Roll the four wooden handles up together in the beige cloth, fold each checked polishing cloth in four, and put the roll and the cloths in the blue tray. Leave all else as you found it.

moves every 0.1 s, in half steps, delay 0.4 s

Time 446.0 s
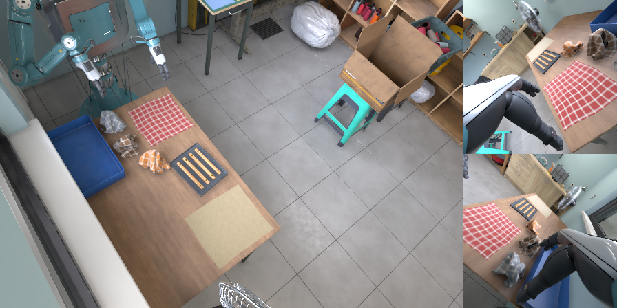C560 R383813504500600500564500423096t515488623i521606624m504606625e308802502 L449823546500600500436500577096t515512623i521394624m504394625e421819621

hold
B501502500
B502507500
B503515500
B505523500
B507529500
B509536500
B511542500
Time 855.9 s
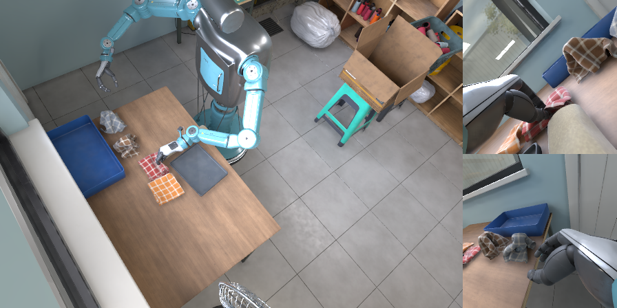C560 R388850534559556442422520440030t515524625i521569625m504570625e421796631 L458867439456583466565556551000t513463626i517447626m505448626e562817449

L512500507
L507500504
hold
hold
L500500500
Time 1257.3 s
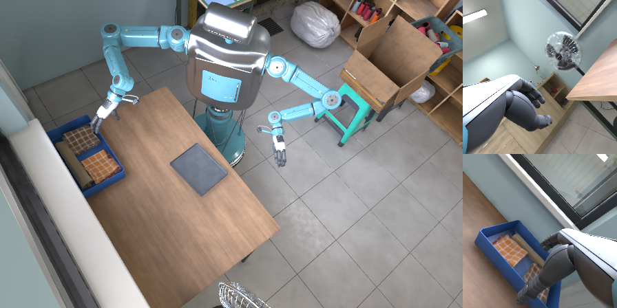C560 R400825465488598486435481426096t515487623i521605624m504606625e397780559 L604847437512577437486564575028t515475625i521432625m504432625e658793501

R511492543498494501500
R510494539499494503500
R511496536499496503500
R510496535498496501500e514486540
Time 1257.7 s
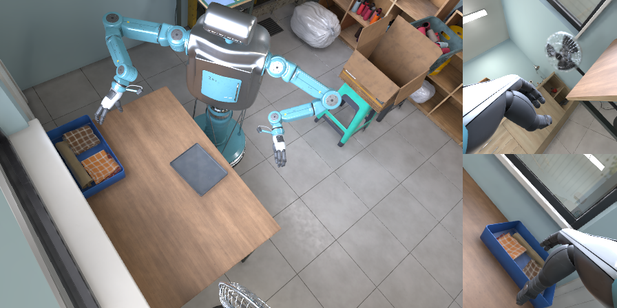C560 R403823473487598483439479423096t515487623i521605624m504606625e398775571 L604847437512577437486564575028t515475625i521432625m504432625e658793501

R510496533498496501500e514490540
R509496531498496501500
R508498529498496501500
R503500520
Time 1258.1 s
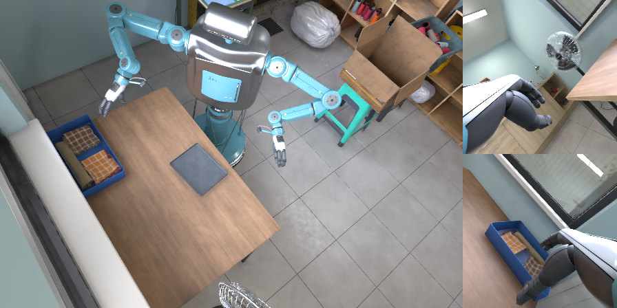C560 R405821482486597481442477422096t515487623i521605624m504606625e401770580 L604847437512577437486564575028t515475625i521432625m504432625e658793501

hold
hold
hold
hold
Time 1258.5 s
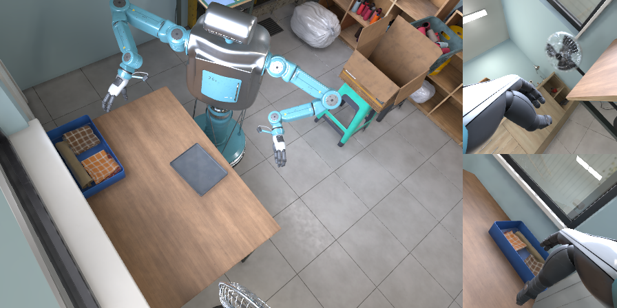C560 R407821488486597479445475420096t515487623i521605624m504606625e404768587 L604847437512577437486564575028t515475625i521432625m504432625e658793501

Lt500505500i500495500m500495500
Lt500511500i500489500m500489500
Lt500515500i500485500m500485500
Lt501517500i500483500m500483500
Lt501518500i500483500m500483500
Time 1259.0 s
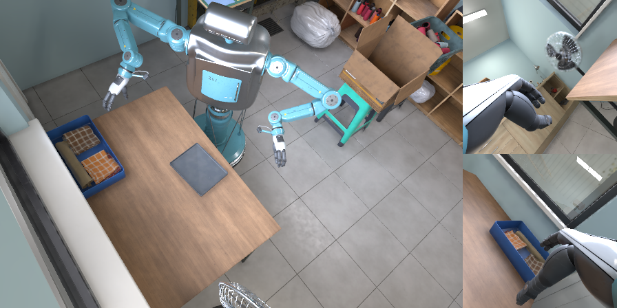C560 R407821488486597479445475420096t515487623i521605624m504606625e404767587 L604847437512577437486564575030t515475625i521431625m504431625e658793501

Lt500518500i500483500m500483500
Lt500517498i500487500m500483500
Lt500511498
Li500495499
